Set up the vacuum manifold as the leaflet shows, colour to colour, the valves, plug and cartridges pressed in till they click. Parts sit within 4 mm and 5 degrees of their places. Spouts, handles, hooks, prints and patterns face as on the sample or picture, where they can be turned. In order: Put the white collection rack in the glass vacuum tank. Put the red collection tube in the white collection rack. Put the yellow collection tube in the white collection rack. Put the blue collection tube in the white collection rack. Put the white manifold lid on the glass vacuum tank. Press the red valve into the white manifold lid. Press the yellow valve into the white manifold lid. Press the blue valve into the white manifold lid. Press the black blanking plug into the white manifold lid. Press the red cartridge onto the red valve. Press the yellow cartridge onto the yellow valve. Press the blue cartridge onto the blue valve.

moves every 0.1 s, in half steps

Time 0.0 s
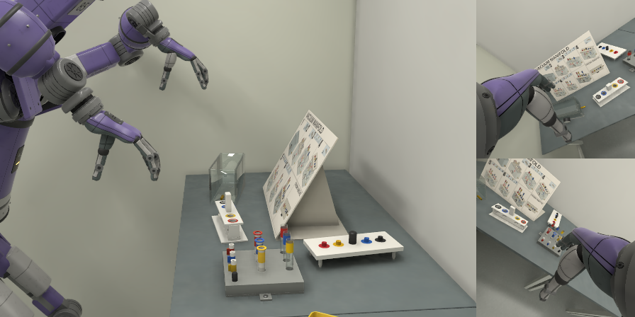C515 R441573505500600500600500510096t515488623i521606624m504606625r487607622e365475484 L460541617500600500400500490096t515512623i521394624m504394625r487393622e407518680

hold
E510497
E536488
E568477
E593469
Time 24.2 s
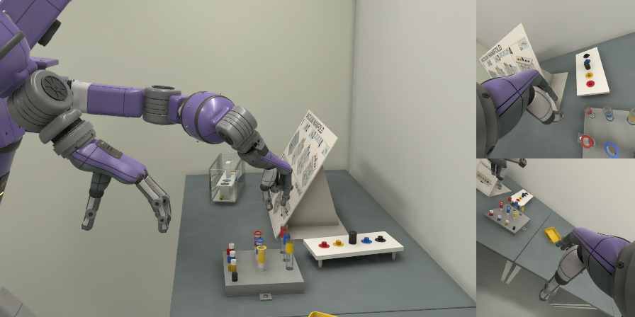C515 R455573439500600500600500506096t515488623i521606624m504606625r487607622e378474422 L522602531500600501420500439015t515474624i515432625m507457574r490460566e451549575

L523532420498516499500e505508426
L516536446499512497500
L507534475
L501526494
L502512501
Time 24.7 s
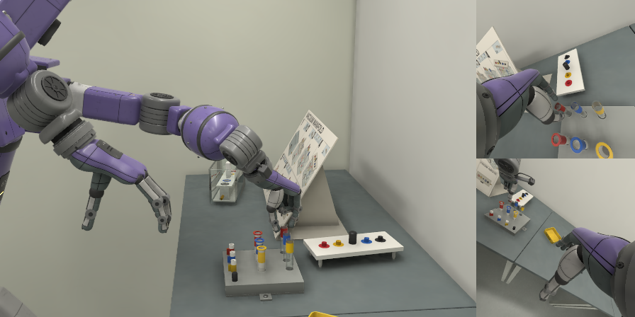C515 R455573439500600500600500506096t515488623i521606624m504606625r487607622e378474421 L525610521500600500416500445015t515474624i515432625m507457574r490460566e451552562

L500506500500500500500
hold
L499500502
Lt500497500i500503500
Lt500492500i501508500
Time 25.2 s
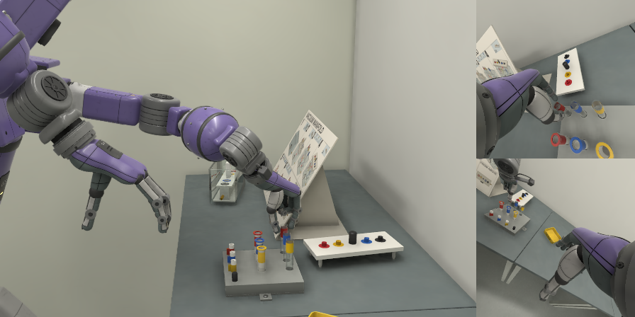C515 R455573439500600500600500506096t515488623i521606624m504606625r487607622e378474421 L525610521500600500416500445013t515473624i515433625m507457574r490460566e451552562

Lt500493500
Lt500495499i500505499r500500499
Lt499500500i500502500r500500501
Lt500501500
Lt500496499i500505499r500500499
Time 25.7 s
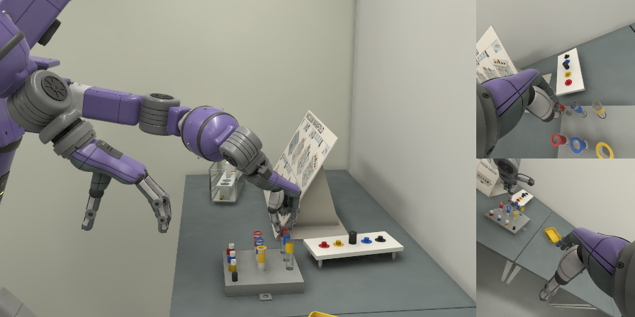C515 R455573439500600500600500506096t515488623i521606624m504606625r487607622e378474421 L525610521500600500416500445005t515468624i516440626m507457574r490460567e451552562

Lt501491498i501509497m500500497r500500497
L500498500t501490498i501510497
L500486500m500500497r500500497
L502472501m500500497r500500497
L501456507t500491497m500500497
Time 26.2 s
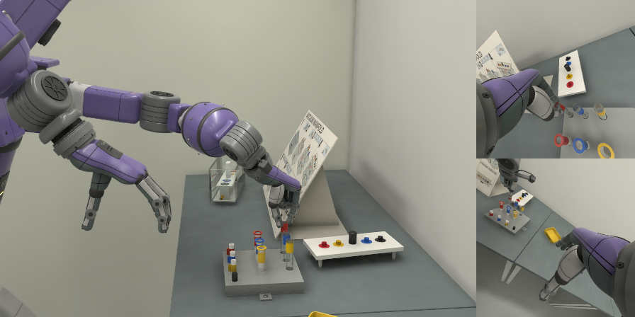C515 R455573439500600500600500506096t515488623i521606624m504606625r487607622e378474421 L525606521500600500416500445003t515467624i516441625m507457569r490460562e451551562

L501446518m500500497r500500497
L501444547500502500500
L503448576m500500497r500499497e497470575
L503458596500504500500e491472588
L499468598e482482588
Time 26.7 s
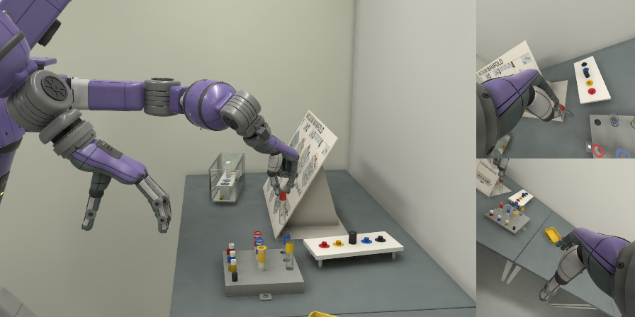C515 R455573439500600500600500506096t515488623i521606624m504606625r487607622e378474422 L525592539501600500415501447003t515466624i516441625m507456566r490459558e451544578

L497474604499504502500m500499497r500499498e478488587
L494478605e473490584
L493482607500504500500e468492580
L492484606500504500500e463492578
L488486604e462492570
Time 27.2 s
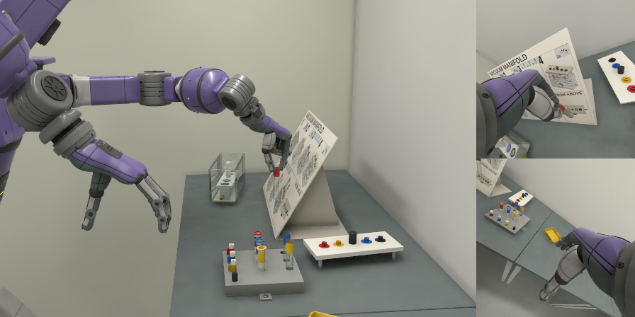C515 R455573439500600500600500506096t515488623i521606624m504606625r487607622e378474421 L523587568500600500413500450003t515466624i516441625m507455563r490458556e443541600

L485484605500502500500e458494569
L484482607500504500500e452494566
L482486604500504500500e454494558
L479484605500504500500
L476486601
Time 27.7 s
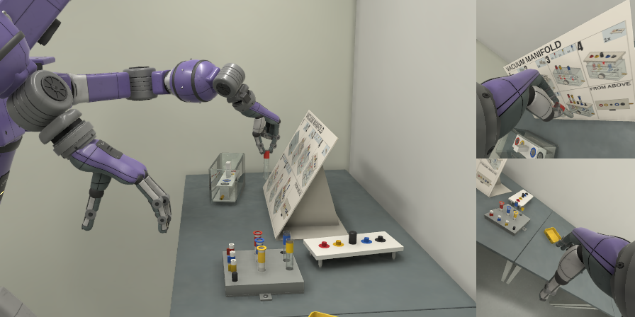C515 R455573439500600500600500506096t515488623i521606624m504606625r487607622e378475421 L518583596500600500412500453003t515466624i516441625m507455563r490458556e430539618

L474484600500504500500
L472484601500504500500
L469484602502504501500e447492540
L468484600e449490534
L466484599500502500500e451494531
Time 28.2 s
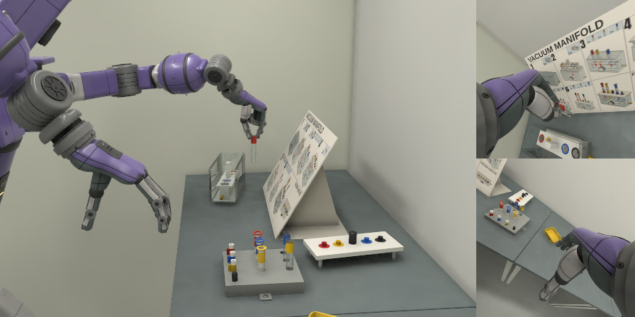C515 R455573439500600500600500506096t515488623i521606624m504606625r487607622e378474422 L511579621500600500410500456003t515466624i516441625m507455563r490458556e416538629

L464486600500504500500e450496528
L461486596500504500500e452496524
L459484596500502500500
L456488597500502500500
L458498588500504500500
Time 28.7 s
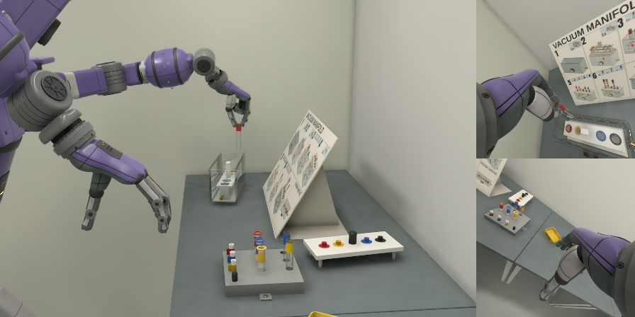C515 R455573439500600500600500506096t515488623i521606624m504606625r487607622e378475421 L499575651500600500409500459003t515466624i516441625m507455563r490458556e403537636

L464524569
L474550552
L488572527
L496582509
L500564500
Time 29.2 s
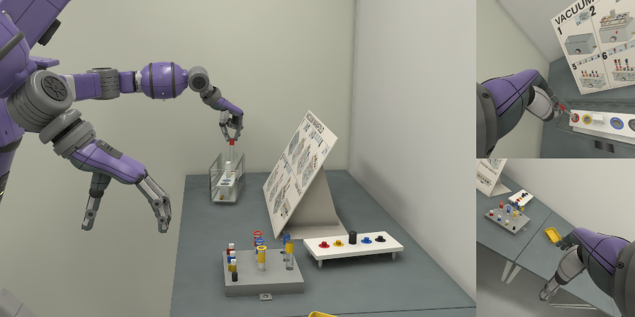C515 R455573439500600500600500506096t515488623i521606624m504606625r487607622e378475421 L494591660500600500408500460003t515466624i516441625m507455563r490458556e398541638

L500540500500502500500
L501520498
hold
hold
hold
L499508497
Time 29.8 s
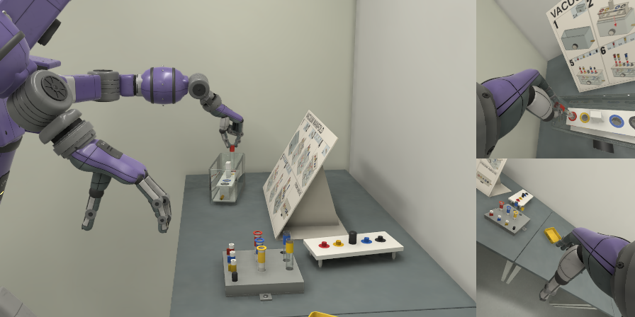C515 R455573439500600500600500506096t515488623i521606624m504606625r487607622e378475421 L494595660500600500408500461003t515466624i516441625m507455563r490458556e398543637

L499518497
L498530499
L500536500
L500538500e501504498
L499538502e507504499
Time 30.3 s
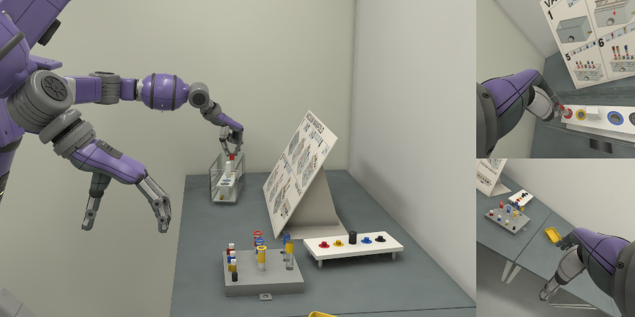C515 R455573439500600500600500506096t515488623i521606624m504606625r487607622e378474421 L494602660500600500408500461003t515466624i516441625m507455563r490458556e398544637

L499530502
L499522502
L499512502
L500504500
hold
hold
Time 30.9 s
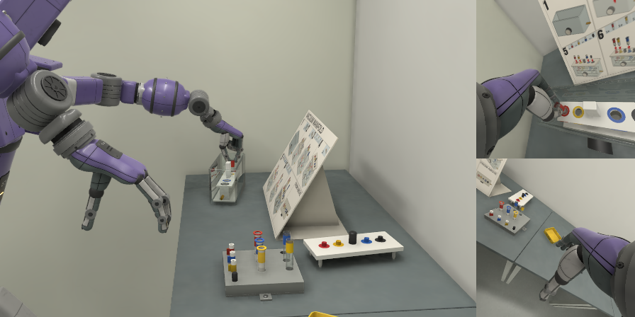C515 R455573439500600500600500506096t515488623i521606624m504606625r487607622e378474422 L494608660500600500408500461003t515466624i516441625m507455563r490458556e399546637

Lt501496499i501504499
Lt500499500i500501500
Lt500501500i500499500
Lt500502500i500498500
Lt500502500i500498500
Lt500503500i499497500
Lt500503500i499496500m500500502r500501502
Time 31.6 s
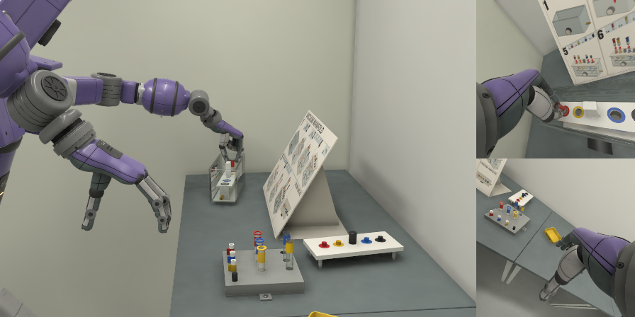C515 R455573439500600500600500506096t515488623i521606624m504606625r487607622e378474422 L494608660500600500408500461009t515470624i515437626m507455563r490458556e399546637

Lm500503504r500501505
Lm499501507r500502506
Li500499500m499500504r500501506
L500498500t500501500i500499500m500500503r500501505
L500496500m500500502
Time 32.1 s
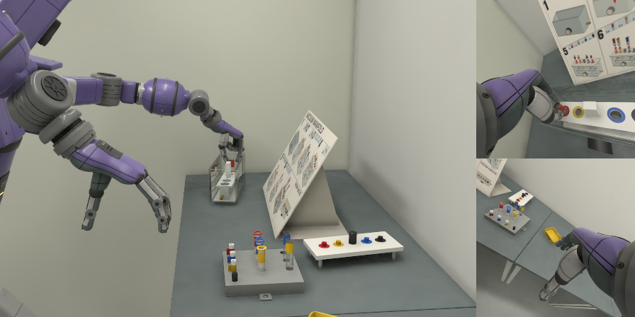C515 R455573439500600500600500506096t515488623i521606624m504606625r487607622e378474422 L494608660500600500408500461011t515472624i515434626m507457569r490460565e399546637

L500488500m500500502r500500502
L500478500m500500502
L501460494t501502500i500498500m500500502
L503438484500502500500m500500502
L508438462500504500500m500500502
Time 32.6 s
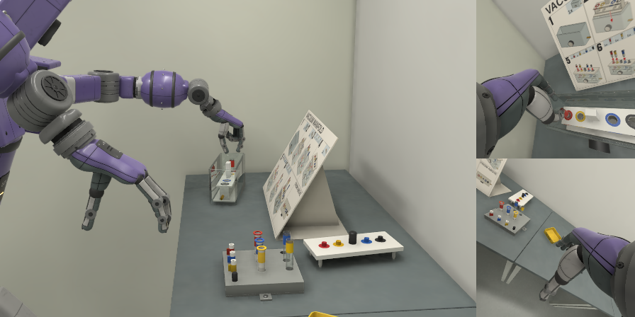C515 R455573439500600500600500506096t515488623i521606624m504606625r487607622e378474422 L494597657500600500408500461014t515474624i515432626m507457572r490460566e398543638

L515456432500508500500t500501500m500499502
L520478408500510500500
L521496395500512500500
L523504392500512500500e521498492
L523506392499512502500e532498488
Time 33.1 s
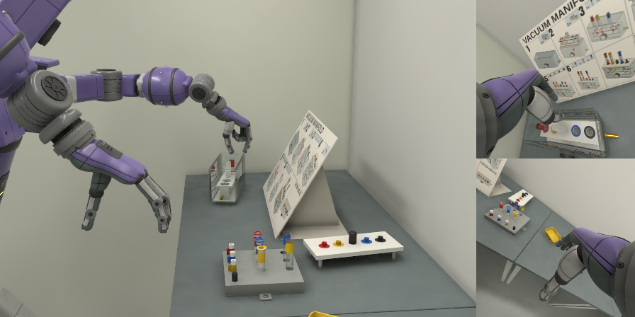C515 R455573439500600500600500506096t515488623i521606624m504606625r487607622e378474421 L500593631500600500404501471015t515474624i515432626m507457574r490460566e401542637

L523504392499512502500e533502486
L520506393500512500500e538504484
L521504391500512500500
L522504394498512499500
L523504392498512499500
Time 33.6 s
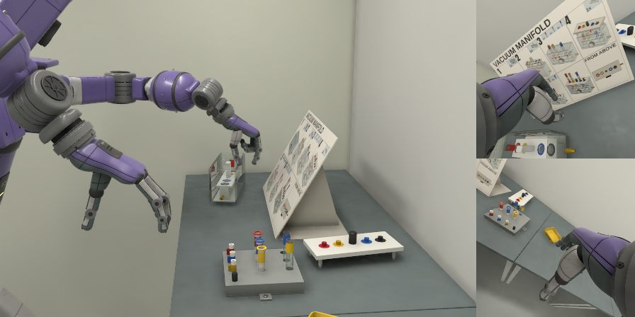C515 R455573439500600500600500506096t515488623i521606624m504606625r487607622e378474422 L506594602500600500402501482015t515474624i515432626m507457574r490460566e412544631

L522504394500512500500
L522504394500512500500e555502461
L521504395500512500500
L522504394500512500500
L522506389499512502500
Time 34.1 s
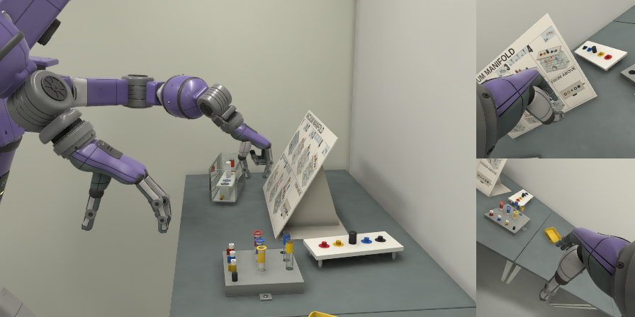C515 R455573439500600500600500506096t515488623i521606624m504606625r487607622e378475421 L512595572500600500400500493015t515474624i515432626m507457574r490460566e427545620

L523504390500512500500e555504441
L523504392500512500500e552500438
L522504394498512499500e549502435
L522504394498512499500e544504432
L521504391500514500500e544506423
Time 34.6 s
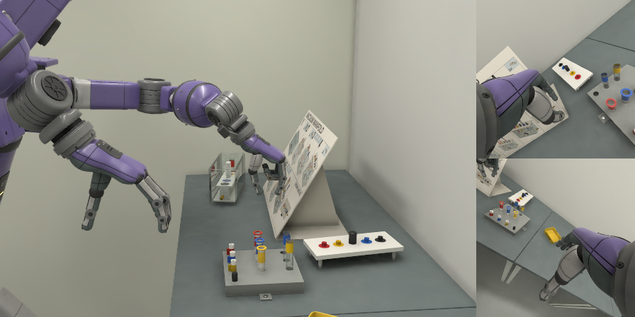C515 R455573439500600500600500506096t515488623i521606624m504606625r487607622e378475421 L518597542500600500400500505015t515474624i515432626m507457574r490460566e441546602

L522504394500512500500e539504419
L521508395501512498500e533506416
L521510395501512498500e529506412
L520516393498512499500e526508404
L521522395498512499500e515512404
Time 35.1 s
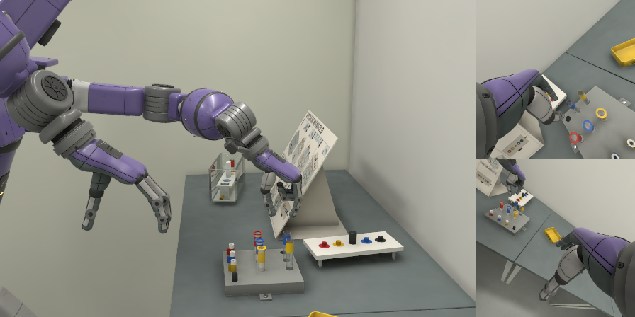C515 R455573439500600500600500506096t515488623i521606624m504606625r487607622e378474421 L524600513499600500401499516015t515474624i515431626m507457574r490460566e451548578

L518532412501510498500e507516411
L513540438501506498500
L507542466
L503534488498502499500
L501520498
